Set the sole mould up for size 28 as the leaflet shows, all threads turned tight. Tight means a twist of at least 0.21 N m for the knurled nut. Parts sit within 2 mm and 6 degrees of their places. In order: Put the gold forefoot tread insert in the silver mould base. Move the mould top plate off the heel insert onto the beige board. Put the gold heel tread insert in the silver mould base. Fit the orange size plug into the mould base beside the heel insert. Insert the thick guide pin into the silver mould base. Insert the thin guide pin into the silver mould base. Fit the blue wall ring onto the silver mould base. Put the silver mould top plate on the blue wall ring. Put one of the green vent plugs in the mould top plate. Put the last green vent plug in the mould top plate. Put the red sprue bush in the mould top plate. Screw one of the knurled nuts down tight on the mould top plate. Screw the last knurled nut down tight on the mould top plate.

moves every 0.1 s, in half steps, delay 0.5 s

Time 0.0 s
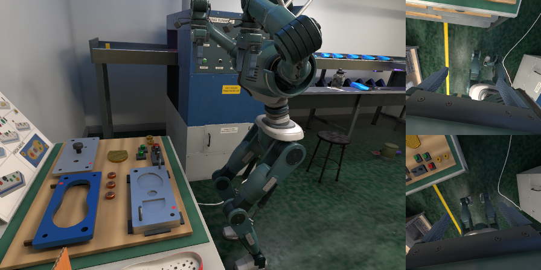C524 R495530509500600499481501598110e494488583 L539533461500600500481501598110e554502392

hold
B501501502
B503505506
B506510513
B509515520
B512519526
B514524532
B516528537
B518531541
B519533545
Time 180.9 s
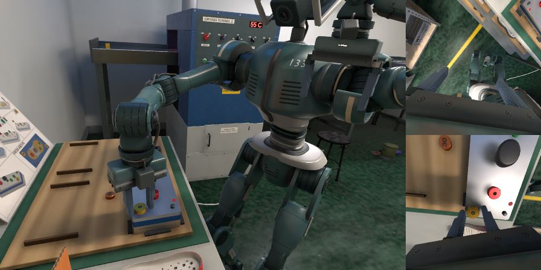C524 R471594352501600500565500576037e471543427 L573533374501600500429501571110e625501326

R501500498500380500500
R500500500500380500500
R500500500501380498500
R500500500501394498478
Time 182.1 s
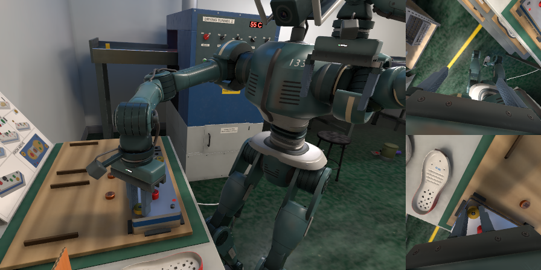C524 R471594352501600500424501564026e470541427 L573532374501600500429501571110e625501326

R500500500502614501500
R500500500502612501500e505512496
R500500500502612501500
R500500500502614501500
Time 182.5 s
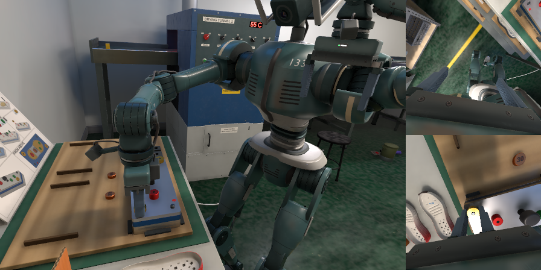C524 R471594352501600499497501600026e471542428 L573533374501600500429501571110e625501325

R500500500502614501500
R500500500502612501500
R501500498502614501500
R501500498502614501500
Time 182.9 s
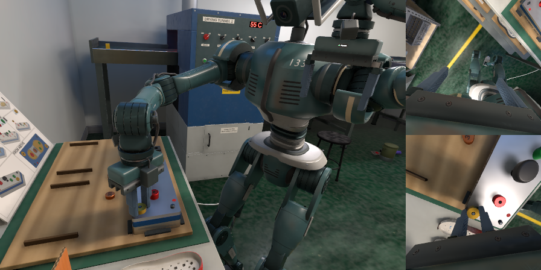C524 R471594352501600499572500570026e471544428 L573533374501600500429501571110e625502326

R501500498502612501500e510516497
R500500500502612501500
R500500500502612501500
R501500498500614503500
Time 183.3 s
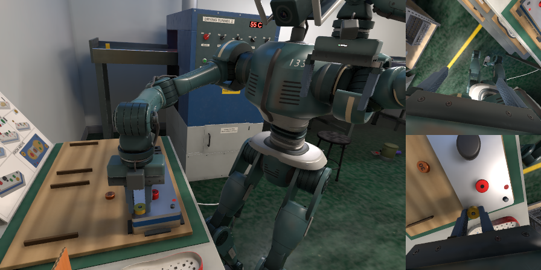C524 R471594352501600500600499493026e472546427 L573532374501600500429501571110e625501326

R501500498500618503500
R503500500500610500500
R503500500500570500500
hold
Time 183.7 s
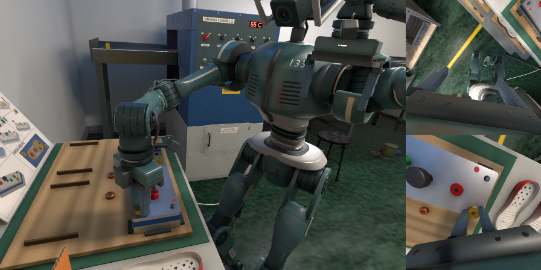C524 R471594352501600500564500423026e473549427 L573533374501600500429501571110e625502326

hold
R500500500500500500500
R500500500500506500500
R500500500500530500500
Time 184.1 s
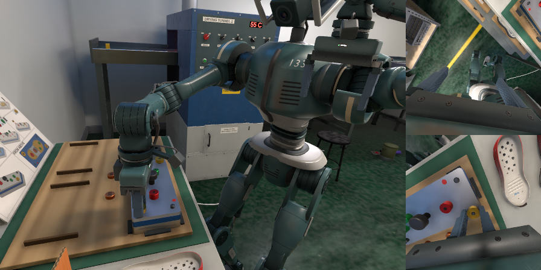C524 R471594352501600500498500400027e474551427 L573532374501600500429501571110e625502326

R498500499500558500500
R498500499500574500500
R500500500500572500500
R501500498502546501500
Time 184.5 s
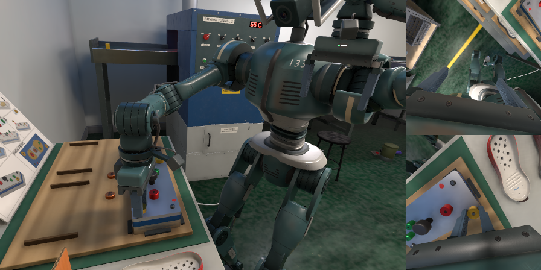C524 R471594352500600500494500400026e474551427 L573533374501600500429501571110e625502326

hold
R500500500500504500500
hold
hold
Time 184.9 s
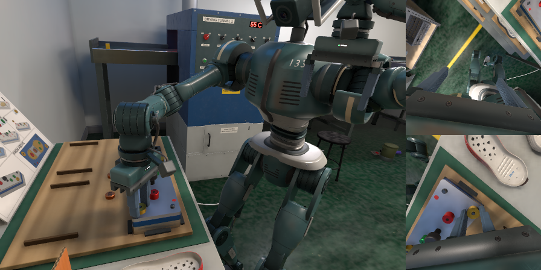C524 R471594352501600499451500413028e475552427 L573533374501600500429501571110e625502326

hold
hold
R500502500
hold
hold
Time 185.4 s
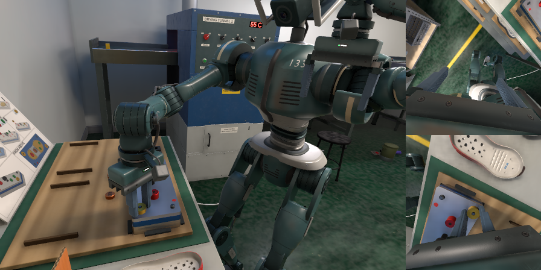C524 R471594352500600500444500417027e475552426 L573532374501600500429501571110e625502326

R500502500500532500500e508512499
R500502500500562500500
R500502500500574500500
R500502500500570500500
R499502502502546501500
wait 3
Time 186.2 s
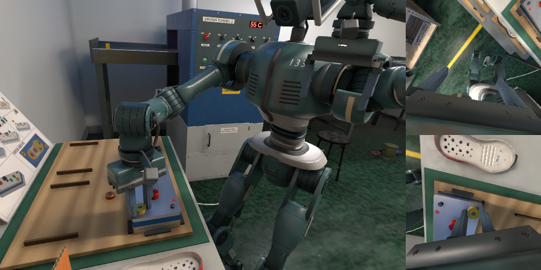C524 R471594352501600499419500441027e477554426 L573533374501600500429501571110e625501326

R500502500500454500510
R500502500501408498509
R500500500500388497500
R500498500498386499500
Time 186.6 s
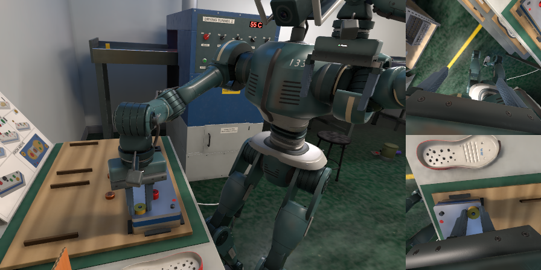C524 R471595352500600500409500458027e477555426 L573533374501600500429501571110e625501326

R500500500498384499500
R501500498500386500500
R500500500500386500500
R500498500498386499500
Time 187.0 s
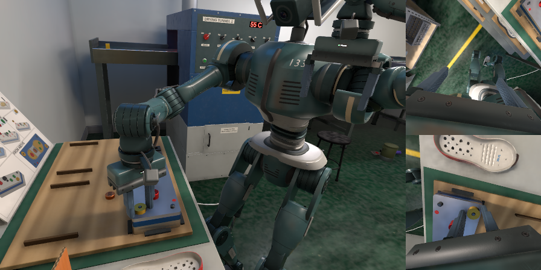C524 R471595352501600500443500418036e476553426 L573533374501600500429501571110e625501326

R499500502498386499500e494496501
R500500500500400500478
R500500500500474500500
R500500500500558500500
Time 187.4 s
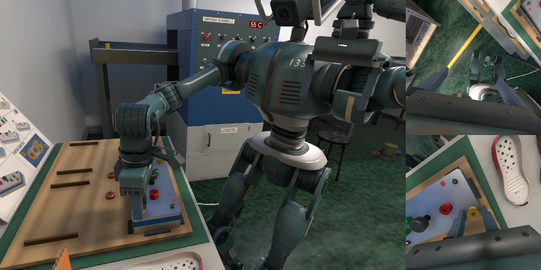C524 R471595352500600500525500403036e474549427 L573533374501600500429501571110e625501326

R500500500500600500500
R500500500502610501500
R500500500502610501500
R500500500502602501500
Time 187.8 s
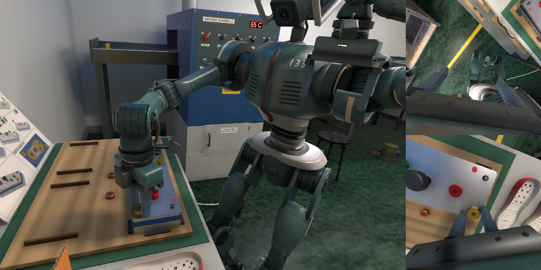C524 R471595352500600500574500432027e473548427 L573533374501600500429501571110e625502326

R500500500500566500500
hold
hold
R500500500502502501500
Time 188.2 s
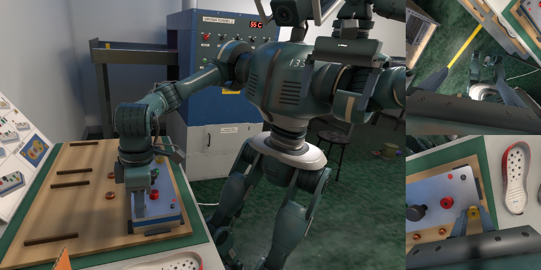C524 R471595352501600500507500400028e474550427 L573532374501600500429501571110e625501326

hold
R500500500500506500500
R500500500500532500500
R500500500500562500500
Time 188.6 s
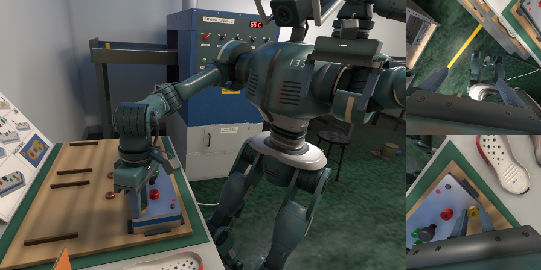C524 R471595352501600499479499402026e474551427 L573533374501600500429501571110e625501326

R500500500500574500500
R500500500502570501500e511512495
R500500500500546500500
R501500498500518500500
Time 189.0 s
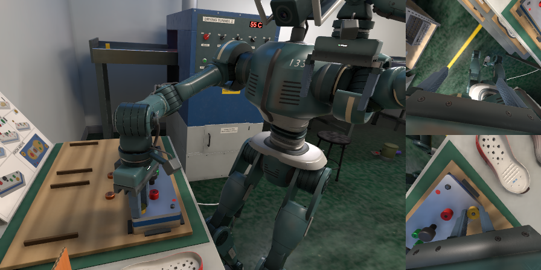C524 R471595352500600499470500405027e475551427 L573533374501600500429501571110e625501326

R500500500
hold
R500500500500498500510
hold
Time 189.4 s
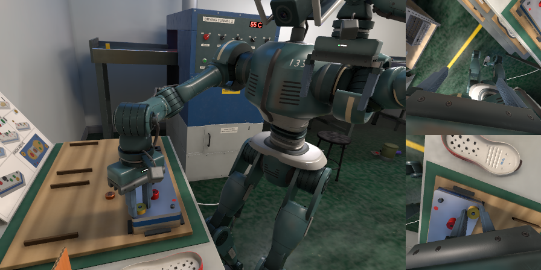C524 R471595352500600500431500428027e476554426 L573533374501600500429501571110e625502326

hold
hold
hold
hold
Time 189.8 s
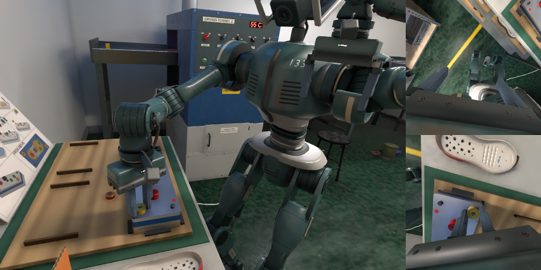C524 R471595352500600500430500429031e476554426 L573533374501600500429501571110e625502326

R500488500
R500470500
R500442500
R502418501500498500540
R506406502500498500540e483436493
R510408503500498500540e480424498
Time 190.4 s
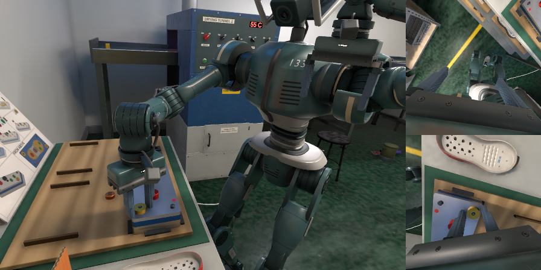C524 R471594352500600500430500428036e476553426 L573533374501600500429501571110e625502326

R520430507500496500540e482436502
R530456509501496498540e488462506
R527480510501500498540e492480504
R520492507500500500534e494490505
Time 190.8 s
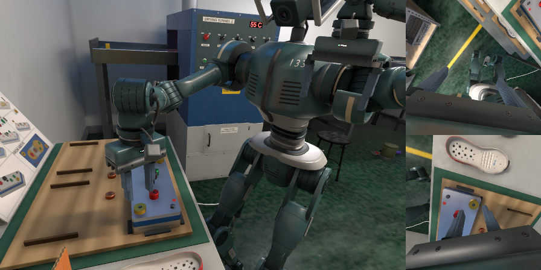C524 R472578352500600499431500428049e474544425 L573533374501600500429501571110e625501326

R512500504e497498505
Re499500502
hold
hold
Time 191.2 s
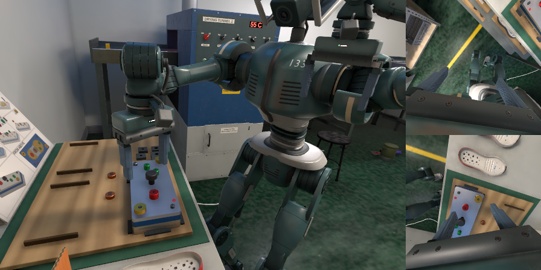C524 R477567354501600500432500426085e471535426 L573533374501600500429501571110e625502326

hold
hold
hold
hold
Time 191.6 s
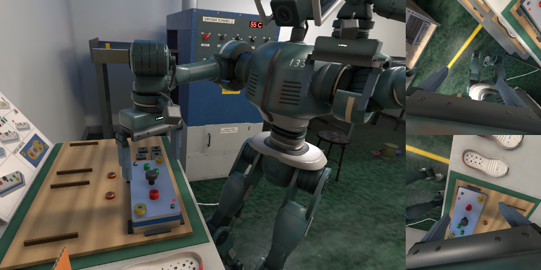C524 R479567355500600500432500426110e470534426 L573533374501600500429501571110e625502326

hold
hold
hold
hold
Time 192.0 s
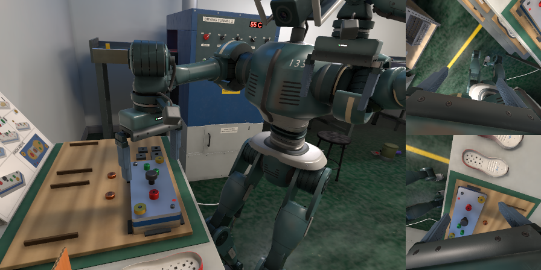C524 R479567355500600500432500426110e470534426 L573532374501600500429501571110e625502326

hold
hold
hold
hold
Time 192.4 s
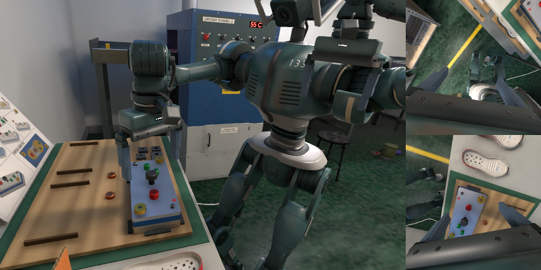C524 R479567355500600500432500426110e470534426 L573533374501600500429501571110e625502326

done
